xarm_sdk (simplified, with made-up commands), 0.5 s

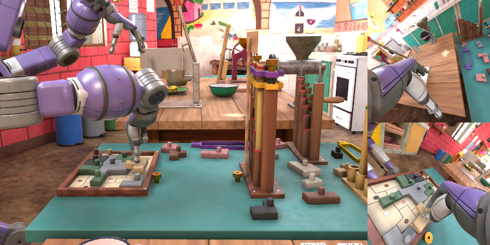R 451 -351 827, 0 0 -100, 14 99 0, 3, tips 15 33 125, 16 58 126, 6 45 62, -10 43 55. L 580 49 1094, 0 0 -100, -100 0 0, 96, tips 15 12 123, 21 -106 124, 4 -106 125, -13 -107 122. Base. Camera 137 -1226 1128, 45 86 -22, 88 -47 -1
right.set_servo_cartesian([451.3, -351.1, 826.6, 179.9, -0.1, 172.2])
right.set_gripper_position(27)
right.move_thumb(15.4, 33.5, 124.6)
right.move_index(15.8, 57.5, 125.8)
right.move_middle(6.5, 45.5, 62.5)
right.move_ring(-10.2, 42.7, 55.5)
left.set_servo_cartesian([579.7, 48.9, 1094.1, 180.0, -0.1, -90.0])
left.set_gripper_position(850)
left.move_thumb(15.1, 12.0, 123.1)
left.move_index(21.1, -105.7, 124.2)
left.move_middle(4.0, -106.2, 125.3)
left.move_ring(-12.5, -106.9, 121.5)
base.move(0.0, 0.0, 0.0)

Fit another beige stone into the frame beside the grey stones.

right.set_servo_cartesian([450.8, -350.7, 816.7, 181.1, 3.1, 173.6])
right.set_gripper_position(0)
right.move_thumb(16.2, 47.7, 119.6)
right.move_index(18.1, 43.6, 120.9)
right.move_middle(6.4, 45.4, 62.3)
right.move_ring(-10.1, 41.9, 56.0)
left.set_servo_cartesian([579.9, 48.7, 1094.0, 180.0, -0.1, -90.0])
base.move(0.1, 0.0, 0.0)
